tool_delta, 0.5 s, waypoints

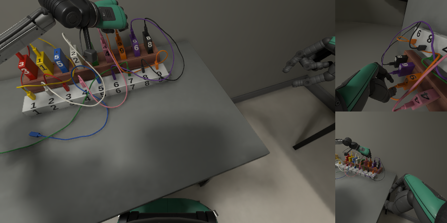R 300 270 282, -57 82 2, -34 -26 90, 13, tips 15 27 125, 15 67 126, 6 44 74, -10 40 66, -22 39 59. L -176 303 534, -26 67 69, -93 2 -37, 5, tips 14 -34 123, 16 -62 125, 7 -45 64, -10 -42 57, -22 -41 51. Base. Head 0 48. Camera 460, 0 83 55, 100 0 0

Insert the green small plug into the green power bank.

R500500500500500500499t500500500i500500500m500500500r500500499l500500499 L494510410501517482508t501506501i500496500m499501508r500502508l501502507 B500500500 E499499
